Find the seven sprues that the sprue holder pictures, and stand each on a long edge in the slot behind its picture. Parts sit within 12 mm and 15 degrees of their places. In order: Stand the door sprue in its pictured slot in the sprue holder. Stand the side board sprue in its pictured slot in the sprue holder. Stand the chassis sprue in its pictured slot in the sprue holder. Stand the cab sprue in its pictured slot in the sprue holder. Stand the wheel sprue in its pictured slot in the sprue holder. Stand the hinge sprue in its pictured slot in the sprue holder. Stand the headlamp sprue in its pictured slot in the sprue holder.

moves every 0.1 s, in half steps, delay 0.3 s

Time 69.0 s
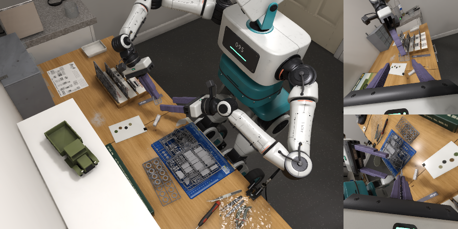C552 R492743457550580467422558524003e486680548 L503738443420545539555532577079e609719364

R469520573520466524500 L510522482516448477500e439526541
R469520573520466524500 L511524482516448477500
R468518574520464524500 L513526481517448475500
R467516572521464523500 L513524481517448475500e433492532
R466516570521466523500 L514524483515450476500e431462518
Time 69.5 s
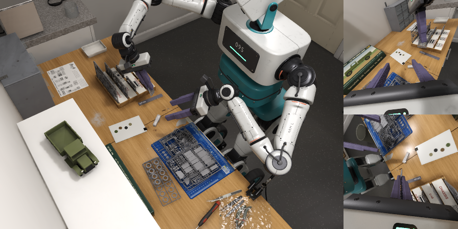C552 R484748475537593496407537506003e487675547 L505743438419558508517511598079e597730373

R466516570520466524500 L515524484515450476500e436450514
R466516570520464524500 L518524485516448477500e444450512
R466514570520464524500 L518522485516448477500e450450511
R466514566520466524500 L518522485516450477500e458450510
R466512561519470522500 L518522487518450477500e467450509
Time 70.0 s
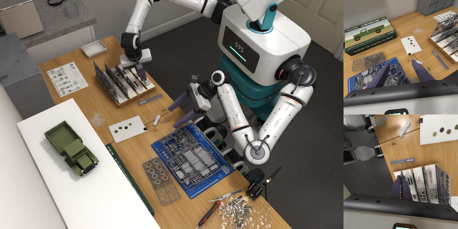C552 R475752495512597522404517479003e488672551 L509750434437575483470496595079e580726381

R470514555517472519500 L517522490518450477500e473456508
R476518548514476516500 L518522492516452477500e477464508
R482524537510480513500 L515528493513460481500e486474504
R487532525509486509500e499522512 L511540495511468486500e495486502
R493532514505492506500e494528507 L507540497507480492500e499492498
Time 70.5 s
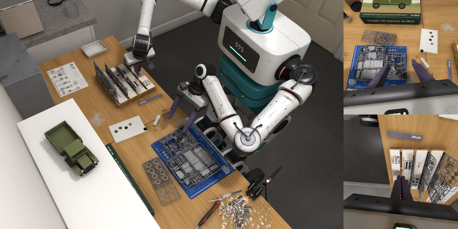C552 R466756513482591538413503452003e490670557 L514756430466590472428494569079e570713384

R496524506 L504532500503490497500e502494495
R498514501 L502520499e499492498
R500508500500500500500 L500510500e500490496
Le498484496
L500500500
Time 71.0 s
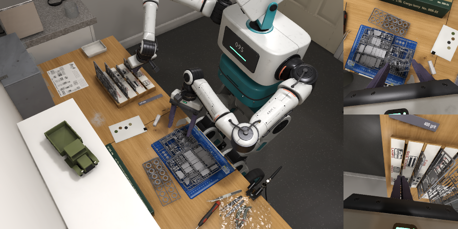C552 R462763519471586541419500442003e489675560 L517765429484595473412499548079e568709384

R500500500 Le498482496
hold
Le500486496
hold
hold
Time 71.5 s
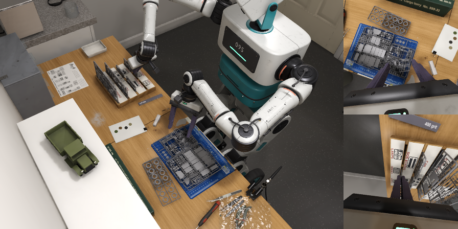C552 R462765519470586541419500442003e489676560 L517766429484595473412499548079e567705383

hold
R499504503 L500506500
R497508503 L500514500
R499512503499500498500 L498518501
R500514500 L498518501500502500500
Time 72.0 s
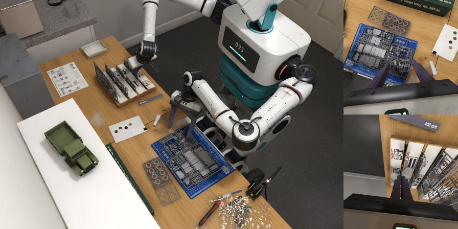C552 R462765519470586541419500442003e489676560 L517766429484595473412499548079e567703383

R500514500 L501520502
R500514500 L501520502
R503508497 L500518500
R504504494 L498514501
R502506495491500495500 L500512500
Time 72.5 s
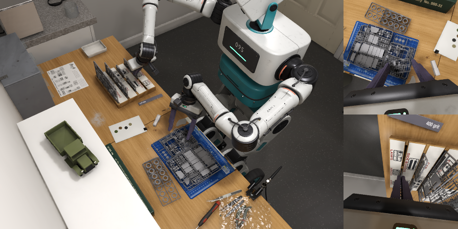C552 R462768519471587541419500442003e489677560 L517771429484595473413499549079e567705383

R500510500484500490500 L500512500500502500485
R497512503483500488500
R497510503487500491500
R497506503491500495500
hold
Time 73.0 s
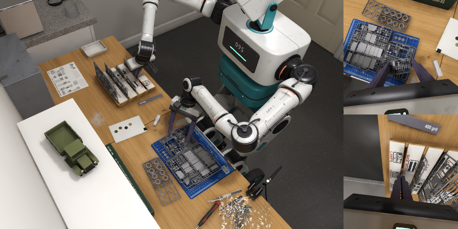C552 R463770519476591534419500442003e490678563 L516775429484595473413499550079e568707384

L500500500498500501493
hold
hold
hold
R500500500500500500521
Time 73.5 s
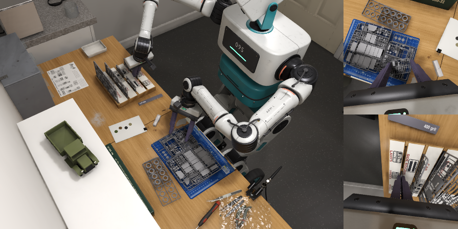C552 R462771519479593529419499442003e491679568 L516775429483595473413499550068e568708384

hold
hold
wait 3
R500494500 L500494500
R500486500 L500484500
R503472497501500497500 L500466500
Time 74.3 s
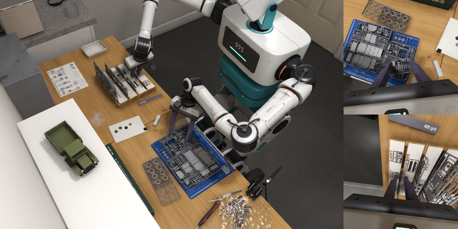C552 R462771519479593529419499442024e491679568 L516775429483595473413499550068e568708384

R504456494500502496500 L498446501497504499500e491462500
R510448478497506488500 L495436502492516501500e488438499
R520450456493510479500 L492442506485530505500e486434504
R529454434490514469500 L489452505481540506500
R536454420489518461500 L485458507476546506500
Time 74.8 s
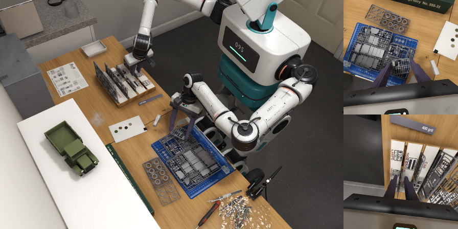C552 R462765519480594529418501442024e492677568 L516768429483594472414499551068e567703384

R538452410487520457500 L484458507475548507500
R541452407487520456500e484494426 L484458509474550510500
R542452404486520454500 L485456511475550509500
R542450404486520454500 L485458511475550507500
R539450406485520456500 L484458514475550507500
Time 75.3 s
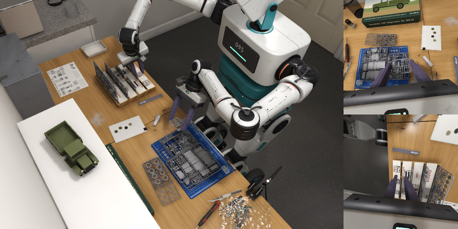C552 R470752501513597521414521454024e489674556 L513754431465587464438507578068e564689385

R538448404485522456500 L484456514475550509500
R538446404487522456500 L484456514475550509500
R537446407487520456500 L485458516475550509500
R535450412488518459500 L487460515475548509500e526462484
R535456416488518464500 L489460514477544508500
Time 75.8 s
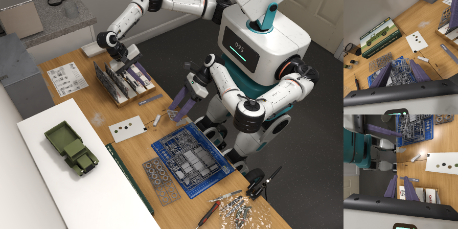C552 R481738474555584502422552465024e486678536 L509742434442574467480526595068e566679384

R535468427491516471500 L489466514481540506500
R535484442493510479500 L492474512485532505500
R531496457494506487500 L495480509488524503500
R526504475 L496486506493516503500
R515504489499502498500 L496492502496508502500
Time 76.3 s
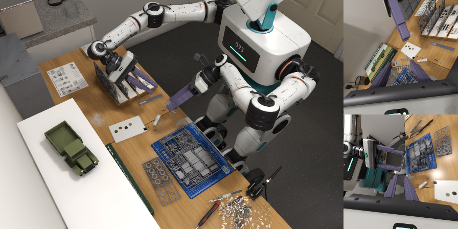C552 R491725451580558483440574470024e487685519 L505731438425563482518546587068e573670380

R505502496
hold
hold
R506504495
R514508492
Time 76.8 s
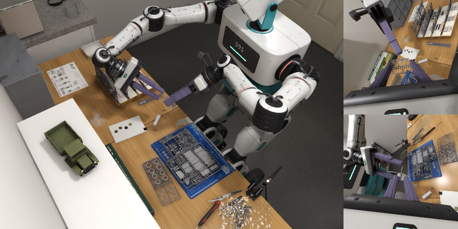C552 R497725444583552479444577469024e487687518 L504728440421561488528552581068e576668378

R522510486501500502500e499496503
R528512483e500494504
R526512484
R517510488500500500476
R508504494
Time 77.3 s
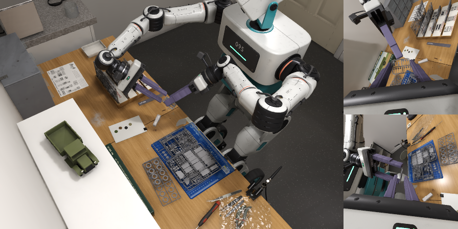C552 R501727442582553479443576470024e487687518 L504728440422561488528552581068e576668378

R504502498
hold
hold
hold
L500500500500500500514
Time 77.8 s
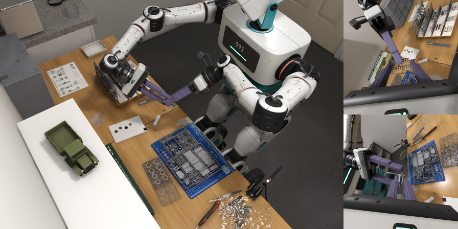C552 R504728440582553479443576470006e487688518 L504728440422561488528552581068e576668378

hold
hold
hold
R497500499
R493506499 L507496501
R486514502501498502500 L515492500
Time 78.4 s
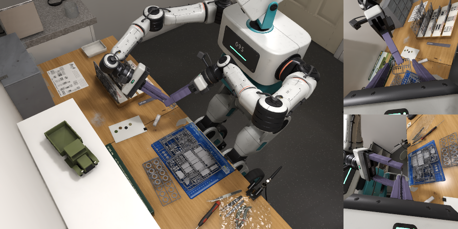C552 R504728440582553479443576470003e487687518 L504728440422561488528552581082e576668378

R478522519503494512500 L524488489504496498500
R475526538507490521500 L530490478506492495500
R474528558511486530500 L532496464509490491500e544494471
R470534575514482540500 L530502449513486490500e558500463
R465536584516480545500 L525512438517482488500e564510458
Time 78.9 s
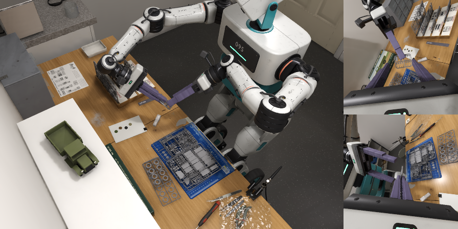C552 R500732443580558483440574469003e488688517 L508726438422562488527550582082e578667376

R462536592519478546500 L523518430519482485500
R461536592519476546500e502452548 L522522427519482483500
R461536592518476549500e504454549 L523522428519480485500
R460534591518476549500e507460550 L523520428519480485500
R458532591519476546500e508468547 L521518429518482485500
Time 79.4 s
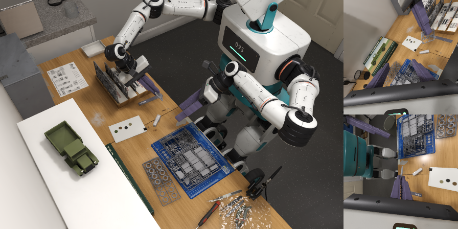C552 R491741464552585505421550466003e486678528 L516729422432572487519535592082e594669366

R458528591519478546500 L520520427518480485500
R459528589517478547500 L523520428517480484500
R462526581518478545500 L522518433518482485500
R466526570515482539500 L520518438516484486500
R475534551511486528500 L517516444514484487500
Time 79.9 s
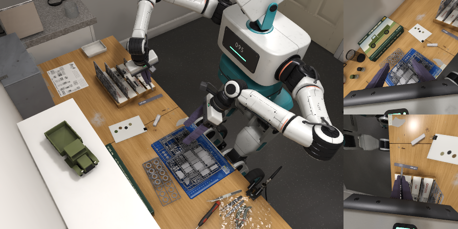C552 R480750489506596527414518453003e488668542 L521734403445583490505515599082e612675359

R484542533508490518500 L514512452513486490500
R493538519504496509500 L509508467510490493500e515500500
R498526505 L506506480505494496500
R498514501500500500500e495518502 L502502490
R500506500e496520506 L502502495
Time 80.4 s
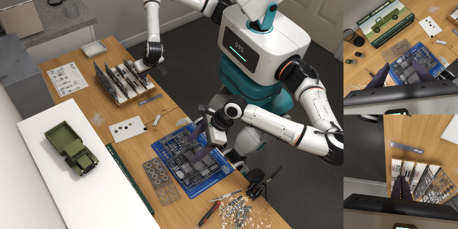C552 R473760504475590536419501442003e489668549 L526738388456590496492501600082e623679358

Re498512505
hold
hold
hold
hold
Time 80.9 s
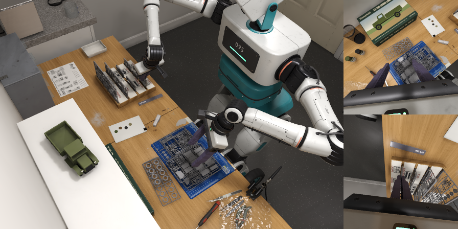C552 R473762505475590536419500442003e488672549 L527739385458590496491500600082e624679358

R498504501
R498510501
R498514501
R500514500
R500512500
R500512500
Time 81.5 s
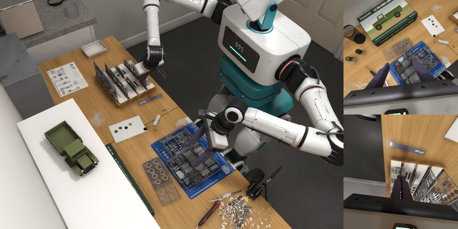C552 R473764505475590536419500442003e488672549 L527739386458590496491500600082e624679358

R503508497
R504504494
R503506497494500496500 L500500500502500499500
R499510503488500492500
R497512503485500491500
